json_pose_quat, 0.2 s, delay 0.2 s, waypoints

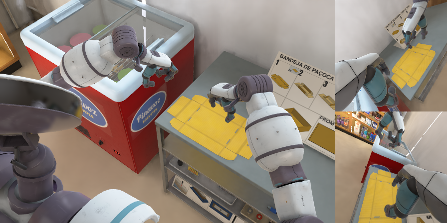R 728 -150 191, 0 0 -100, 49 87 0, 44, tips 18 14 151, 21 102 152, 9 54 93. L 706 103 245, -5 4 -100, -85 52 7, 25, tips 24 -26 134, 25 -89 135, 8 -54 92. Base. Camera 7 -383 1122, 52 34 -78, 50 -86 -4
{"right": {"position": [0.728, -0.150, 0.191], "rotation": [0.001, -0.252, -0.968, 0.002], "gripper": 0.044, "thumb": [0.018, 0.014, 0.151], "index": [0.021, 0.102, 0.152], "middle": [0.009, 0.054, 0.093]}, "left": {"position": [0.706, 0.103, 0.245], "rotation": [0.014, 0.487, -0.873, -0.030], "gripper": 0.025, "thumb": [0.024, -0.026, 0.134], "index": [0.025, -0.089, 0.135], "middle": [0.008, -0.054, 0.092]}, "base": [0.000, 0.000, 0.000]}

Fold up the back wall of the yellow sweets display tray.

{"right": {"position": [0.744, -0.154, 0.109], "rotation": [-0.001, -0.115, -0.993, -0.001], "index": [0.022, 0.102, 0.152]}, "left": {"position": [0.759, 0.022, 0.191], "rotation": [0.012, 0.419, -0.907, -0.029], "gripper": 0.027, "thumb": [0.024, -0.025, 0.134], "index": [0.025, -0.090, 0.136], "middle": [0.008, -0.054, 0.093]}}
